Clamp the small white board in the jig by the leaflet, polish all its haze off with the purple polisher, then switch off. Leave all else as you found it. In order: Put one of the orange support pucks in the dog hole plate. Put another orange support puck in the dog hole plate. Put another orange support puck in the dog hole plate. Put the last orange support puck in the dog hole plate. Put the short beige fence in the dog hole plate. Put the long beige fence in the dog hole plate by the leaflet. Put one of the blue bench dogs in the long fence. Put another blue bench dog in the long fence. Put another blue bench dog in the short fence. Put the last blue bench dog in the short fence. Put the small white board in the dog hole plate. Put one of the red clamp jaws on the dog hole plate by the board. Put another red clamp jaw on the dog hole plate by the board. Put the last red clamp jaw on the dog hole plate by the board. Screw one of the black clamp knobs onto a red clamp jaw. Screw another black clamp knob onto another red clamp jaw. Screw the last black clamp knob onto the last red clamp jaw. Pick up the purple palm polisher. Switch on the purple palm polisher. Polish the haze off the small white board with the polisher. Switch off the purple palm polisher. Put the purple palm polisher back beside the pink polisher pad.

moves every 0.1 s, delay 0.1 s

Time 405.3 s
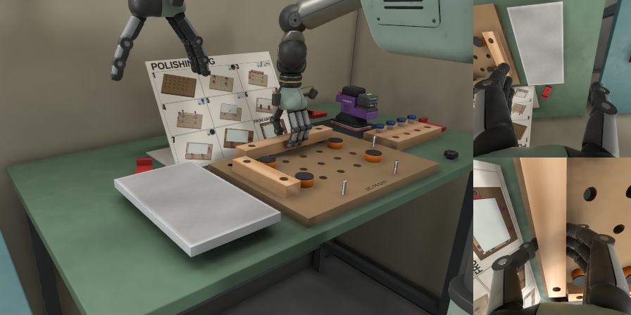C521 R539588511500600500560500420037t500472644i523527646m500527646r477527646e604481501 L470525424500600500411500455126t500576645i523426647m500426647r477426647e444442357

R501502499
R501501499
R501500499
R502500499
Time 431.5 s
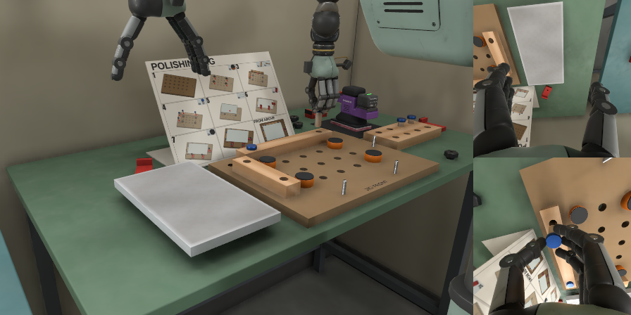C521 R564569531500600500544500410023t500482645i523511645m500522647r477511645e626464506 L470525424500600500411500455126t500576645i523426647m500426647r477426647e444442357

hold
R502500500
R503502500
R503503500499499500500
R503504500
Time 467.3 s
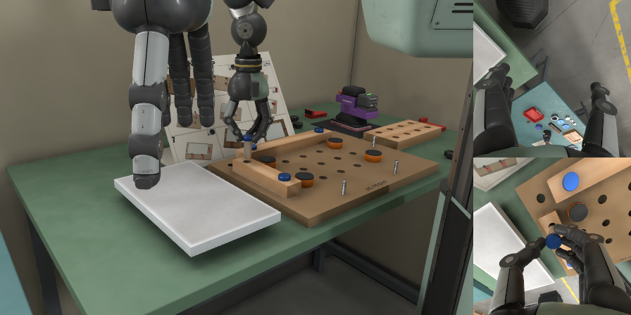C521 R510571470501600501596498526023t500481645i523511645m500522647r477512645e521467534 L488525330500600500493500400126t500576645i523426647m500426647r477426647e531442273

R501503501
R501502501
R501501500
R501502499
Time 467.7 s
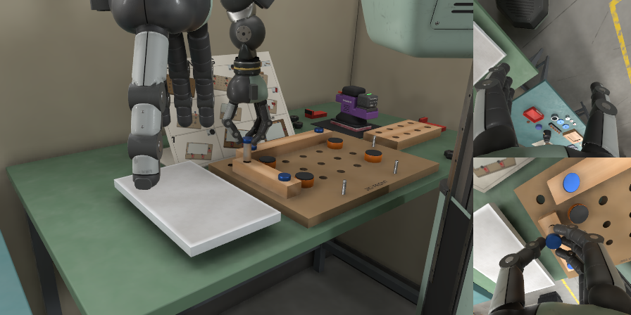C521 R510572470501600501596498526023t500481645i523511645m500522647r477511645e521468534 L488525330500600500493500400126t500576645i523426647m500426647r477426647e531442273

R501502499
R502502500
R502503501
R501504501
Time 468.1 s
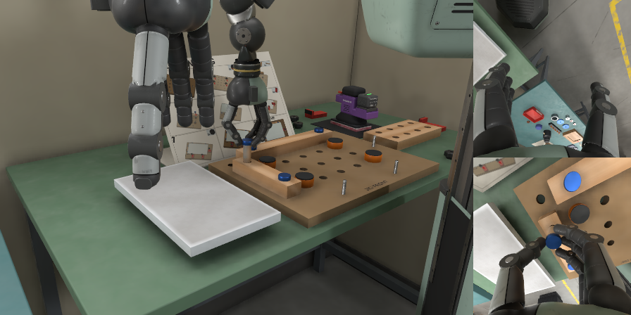C521 R510573470501600501596498526023t500481645i523511645m500522647r477511645e521469534 L488525330500600500493500400126t500576645i523426647m500426647r477426647e531442273

R501505500
R501505500
R501505500
R501504500
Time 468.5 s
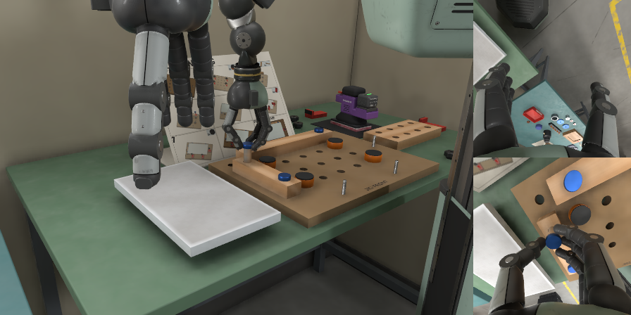C521 R510576470501600501596499526023t500481645i523511645m500522647r477511645e520470534 L488525330500600500493500400126t500576645i523426647m500426647r477426647e531442273

R501504500
R501503501
R501503501
R501503500
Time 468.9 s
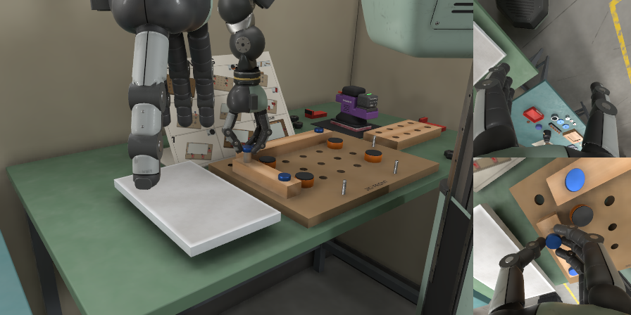C521 R510578470501600501596498526023t500481645i523511645m500522647r477511645e520471534 L488525330500600500493500400126t500576645i523426647m500426647r477426647e531442273

R501503500
R501503500
R501503500
R502503500
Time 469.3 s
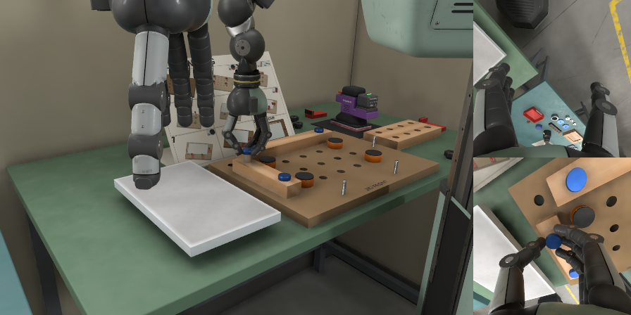C521 R510580470501600501596499526023t500481645i523511645m500522647r477511645e520472533 L488525330500600500493500400126t500576645i523426647m500426647r477426647e531442273

R502504501
R501504501
R501504500
R501505500
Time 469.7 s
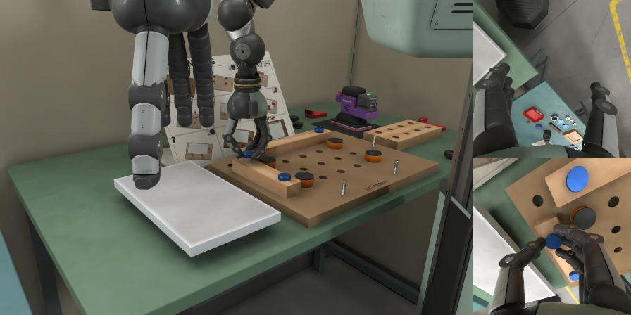C521 R510581470501600501596498526023t500481645i523511645m500522647r477511645e520474533 L488525330500600500493500400126t500576645i523426647m500426647r477426647e531442273

R501505500
hold
R501500500
hold
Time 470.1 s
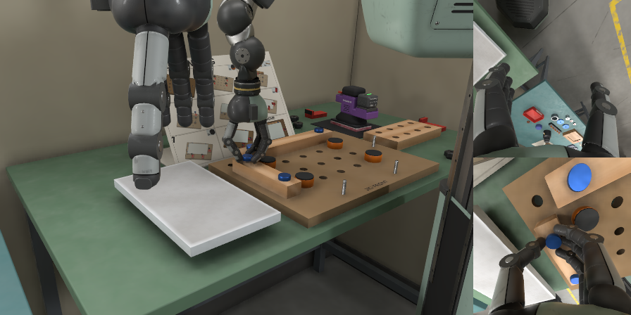C521 R510583470501600501596499526023t500481645i523511645m500522647r477511645e520475533 L488525330500600500493500400126t500576645i523426647m500426647r477426647e531442273

hold
Rt500504499m500493498
Rt500501500m500499500
Rt500499500i500501500m500501500r500501500
hold
Rt500499500i500502500m500501500r500502500
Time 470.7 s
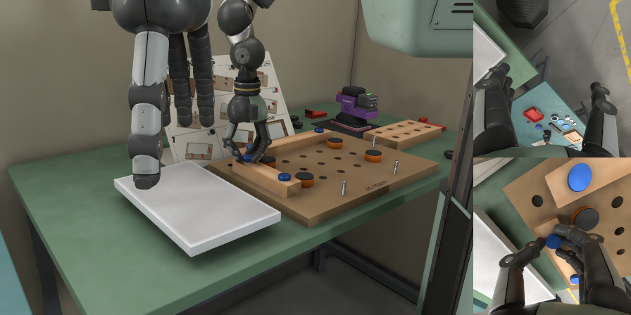C521 R510583470501600501596499526026t500480646i523511645m500524648r477512645e520475533 L488525330500600500493500400126t500576645i523426647m500426647r477426647e531442273

Rt500499500i500502500r500502500
Rt500495499i500505500m500504499r500505500
hold
Rt500497500i500506501m500502500r500506501
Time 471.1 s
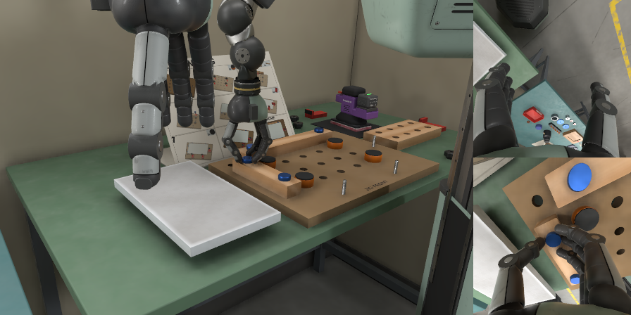C521 R510583470501600501596499526031t500477645i523515645m500526647r477516645e520475533 L488525330500600500493500400126t500576645i523426647m500426647r477426647e531442273

Ri500506501m500498500r500505501
R501495500m500496500r500505501
R502487499i500504501
R502486499t500504500i500497501m500496500r500498501
